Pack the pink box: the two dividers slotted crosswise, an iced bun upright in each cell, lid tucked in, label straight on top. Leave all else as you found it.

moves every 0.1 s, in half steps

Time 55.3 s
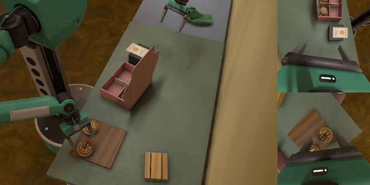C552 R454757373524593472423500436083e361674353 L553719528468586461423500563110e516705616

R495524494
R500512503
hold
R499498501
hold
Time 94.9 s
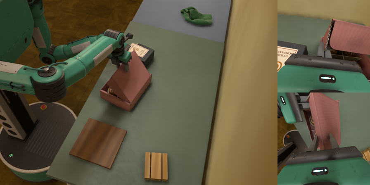C552 R492736466518598510587488453040e436665380 L511752490581537455452500412002e381770520

R500506497493500490500
R500504497497500494497
hold
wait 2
L497496500500500500523
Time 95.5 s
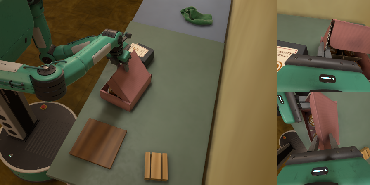C552 R492736465522597508587485453037e436664380 L511752490581537455452500412002e382770520

hold
hold
hold
hold
hold
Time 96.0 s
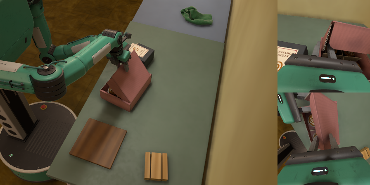C552 R492736465522597508587485453037e436664381 L511751490581537455452500412025e382770520

L493498501
L484498506e490500490
L468496516e474500478
L451492526e457500486
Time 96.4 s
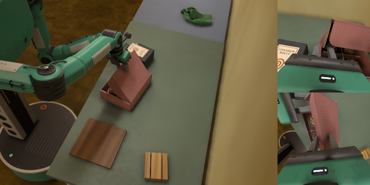C552 R492736465522597508587484453037e436664381 L509752491581538455452500412025e379770518

L436490534501502499500
L430490543503504497500
R496504498 L443494545509508492500
R493508501497500497500 L467498541519514485500
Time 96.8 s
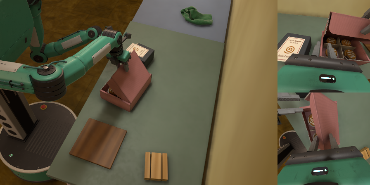C552 R492736465522597508587484453038e436664380 L495750500581537454449503414025e366770525

R490514504495500491500 L487502539526520481500
R483522508492500486500 L494502538528522480500
R477530510488502478500 L493504537526520478500
R473538512484500474500 L492504535526520478500
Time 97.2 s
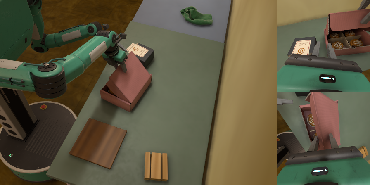C552 R490740467532595502584472454038e436662383 L493751508579535449440527425025e364767544

R471542513481500471500 L492502535526520478503
R473544512481500471500 L492500535528522480500
R477542510485500473503 L492502535528522480500e501462595
R481536506488500475500 L492502535528520480500e499458591
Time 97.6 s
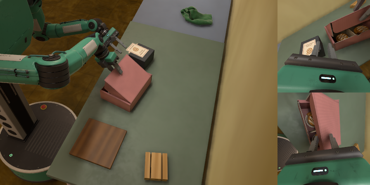C552 R485749470552585491576450459042e437662391 L492751515576534444435549442028e363761563

R486532505489500480500 L492502535526520478500e498456581
R489528502491500484500 L490502536526520478500e500456574
R490524501493500490500 L492504538526520478500e500456568
R490518501 L490504536528520480500e502458561
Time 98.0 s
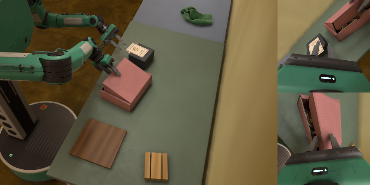C552 R483755471562577486569438463042e438665398 L490752523572534440437568463028e362751579

R491512503501500504500 L492502535528520480500e502460552
R493506501508500514500 L492502535528522480500e501464545
R493500501513500523500 L490502536526522478500e501468537
R493498501517500528500 L490504536526520478500
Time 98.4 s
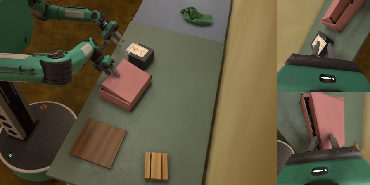C552 R482757471556582489573445460042e438667396 L489753531568536436444582487028e362744589

R491498503519500532505 L492504535528520480500
R488498505519500532500e497512470 L492504535528520480500
R487504507517500528514e497514476 L492504535526520481500e498490510
R487506507515500522500 L492502529522516482500e501490510
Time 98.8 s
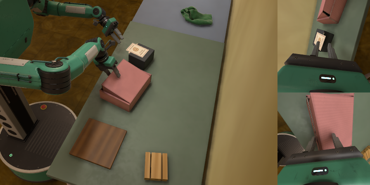C552 R480757472537593499583467455056e437669389 L487755538564539434456589511028e361740593

R487514504509500516508 L494500522517512487500
R490522501505500509500 L494500514512508492500
R493528501 L497500508506506495500
R494532500 L499498501503502497500
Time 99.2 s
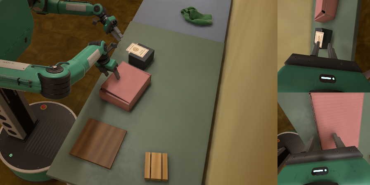C552 R478761473530595504585475454064e437673388 L487755542562541433464591522028e361738594

R494530500 L499498499
R496524498
R496516498
hold
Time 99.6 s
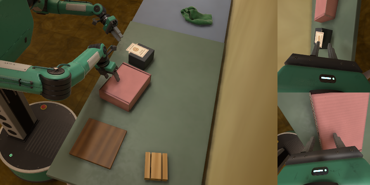C552 R478765473531595503585474454065e437675389 L486755542562541433464591522028e361738594

hold
hold
hold
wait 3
L499500499
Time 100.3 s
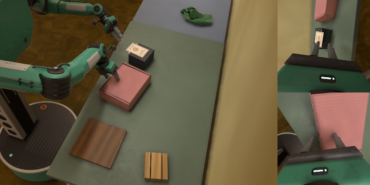C552 R478765473532595503585473454065e437675389 L487755542562541433464591522028e361738594

hold
hold
hold
R496502498 L506500495
R497490497 L515504489
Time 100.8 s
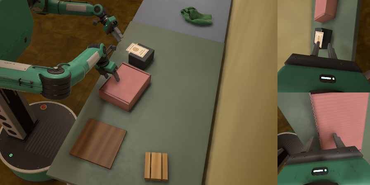C552 R478765473531595503585474454064e437675389 L488756542562541433464591522028e361739594

R500466494503500506500 L529512478
R505442487504500504494 L537516469500500500500
R521434467513500505500 L544516465
R536438445521498508494 L545512466500500500495
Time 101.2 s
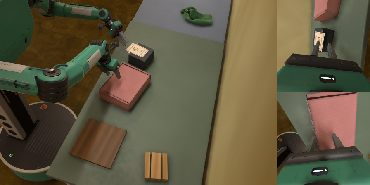C552 R480756470528596507586478453058e436671383 L495759537562541433464591522028e370741593

R548444431525498512500 L541506470
R549448430525498512494 L534500474
R543456438522498509500 L525498483
R534464449518498508494 L517498489
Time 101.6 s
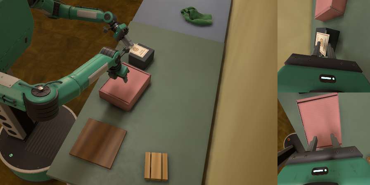C552 R491745456519595525588495452040e431671366 L503760531562541433464591522023e378743591

R521476464513500505500
R514484476508500503494 L500498497
hold
R500496494500500500494
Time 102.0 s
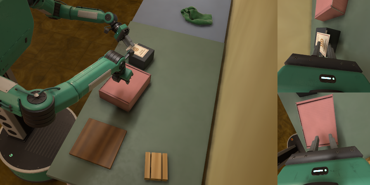C552 R494742452516594530588500452028e429673361 L504760531562541433464591522023e379743591

hold
L497498500500500500494
R497498500
L497498500500500500494
